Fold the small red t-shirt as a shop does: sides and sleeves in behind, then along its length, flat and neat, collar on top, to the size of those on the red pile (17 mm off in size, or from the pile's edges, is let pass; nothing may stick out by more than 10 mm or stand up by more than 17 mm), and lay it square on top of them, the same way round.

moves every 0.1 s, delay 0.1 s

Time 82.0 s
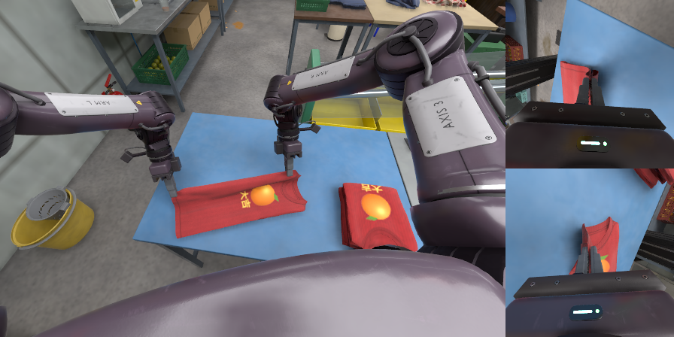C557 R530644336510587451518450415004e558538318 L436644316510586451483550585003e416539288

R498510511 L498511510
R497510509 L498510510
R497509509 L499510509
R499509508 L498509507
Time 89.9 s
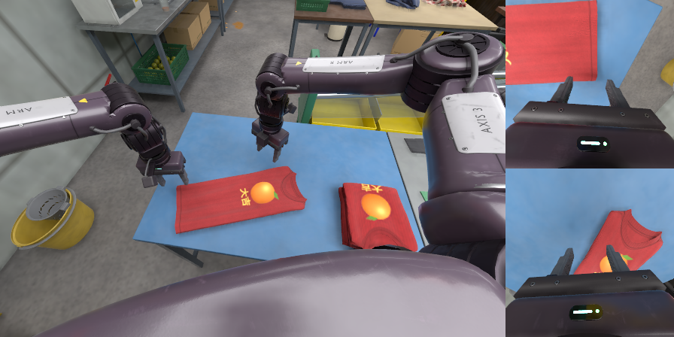C557 R512634350500600500575500433062e573541316 L438634321500600499401500487062e390538271

R500499501500494500500 L502500493501483500500e500495499
R500500501500493500500 L503500492501483500500
R500500501500493500500 L503500492500483500500
R499500501500493500500 L503500492499483500500
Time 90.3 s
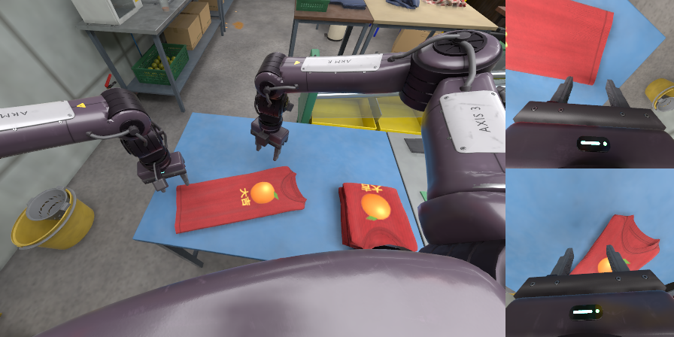C557 R512634351500600500581500442062e572540316 L439634318500600500408500461062e389538270

R499501500500492500500 L504500493500482500500
R499501500500492500500 L505500493500482500500
R498500500501492500500 L506500492500482500500e502499502
R496500500501491500500 L506500492500482500500e503492502
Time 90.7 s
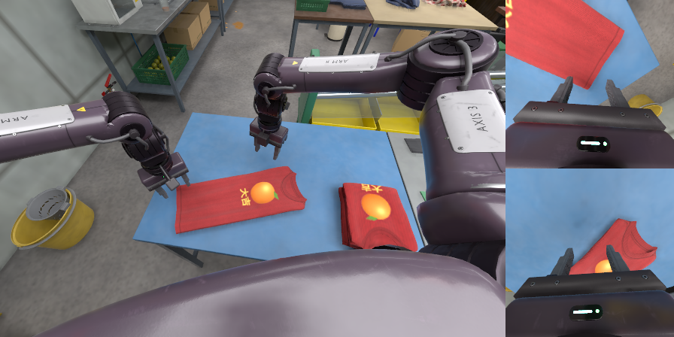C557 R511635352500600500588500452062e571540316 L441635315500600500422500437062e389539270

R495500499500491500500 L506500493500482500500e504495503
R493500499500491500500 L506501493500482500500
R491500499500491500500 L507501493500481500500
R490500498500491500500 L507501492500481500500
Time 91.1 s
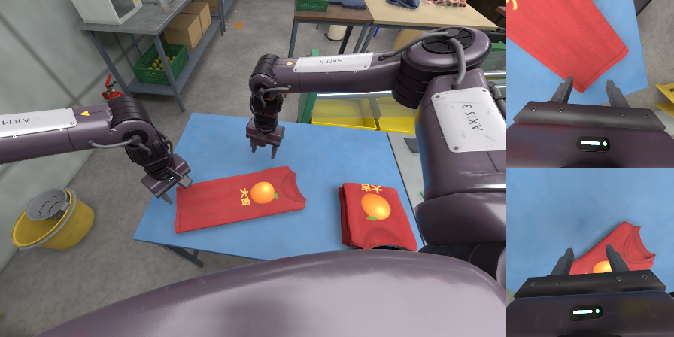C557 R508635352500600500594500465062e568540317 L443635312500600500443500418062e389538270

R489501497500491500500 L507500493500482500500
R489501497500492500500 L507500494500481500500
R488500497500492500500 L508501493500481500500e506496505
R486500497500491500500 L508501493500481500500e508493506
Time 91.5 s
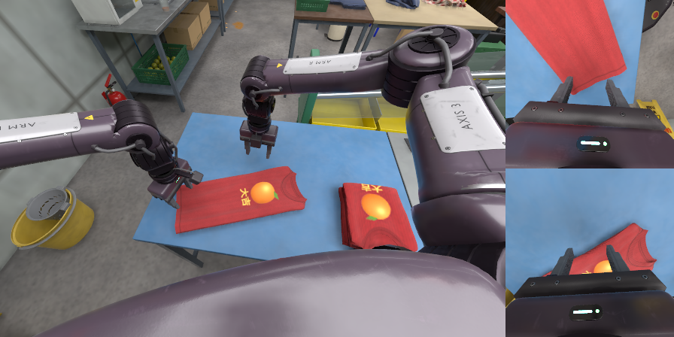C557 R503636351500600500598500478062e563540318 L447636310500600500469500405062e390539271

R486501496500491500500 L509500494500481500500e506496505
R485501496500491500500 L508500494500481500500
R484501496500492501500 L508500495500481500500
R484500496500492501500 L508501495500481500500
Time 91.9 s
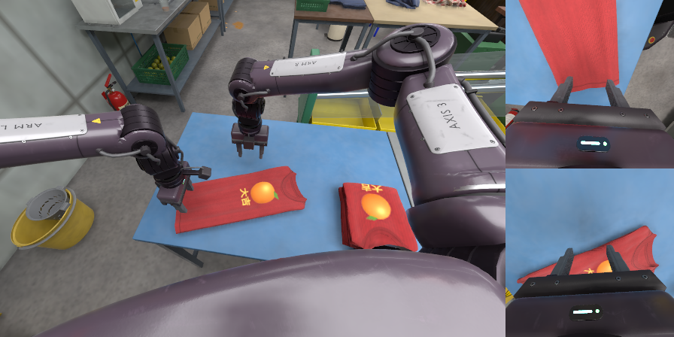C557 R496636350500600500600500491062e557540318 L450636308500600500498500400062e392538273

R484500495500492500500 L508501495500481500500
R483501495501493500500 L509501495500482500500e505502505
R483501495501493500500 L509501495500482500500e507495506
R483501495500493500500 L508501496500481500500e508494506
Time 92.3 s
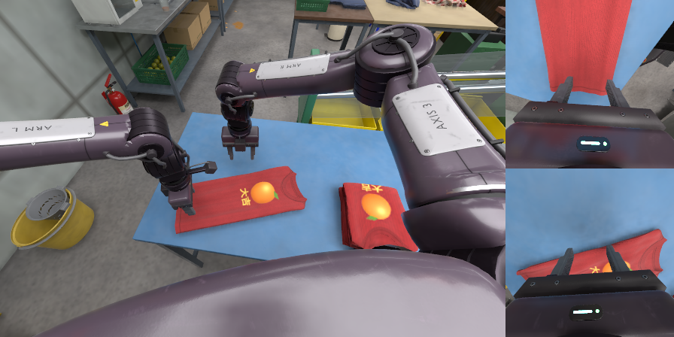C557 R488637348500600500600500503062e550540318 L454637306500600500527500404062e394539275

R483500495500493500500 L508500497500481500500
R483501495500494500500 L508501496500481500500
R483500495500495500500 L508501497500481500500
R483500494500495500500 L508500497500481500500
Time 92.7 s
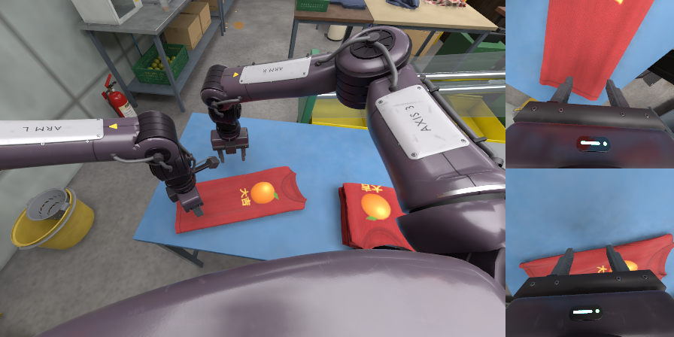C557 R480638347501600500599499512062e543541318 L457638305500600500554500416062e396540276

R483500494500495501500 L508500498500482500500
R484500494500496501500 L507501498500482500500
R485500494500497500500 L507500499500482500500
R485501495501498500500 L507500499500482500500
